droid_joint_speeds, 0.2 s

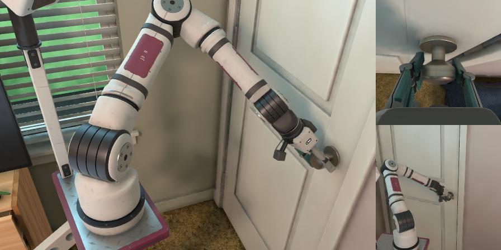R joints -40 56 -71 123 -61 -33 75, 846 -176 921, 57 -36 -74, -17 -93 32, 51. Torso joints 372. Camera 172 -593 1560, 41 70 -59, 86 -50 0

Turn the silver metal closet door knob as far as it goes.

[-0.25, -0.06, -0.11, 0.33, 0.20, 0.08, -0.12, 0.65, 0.001]
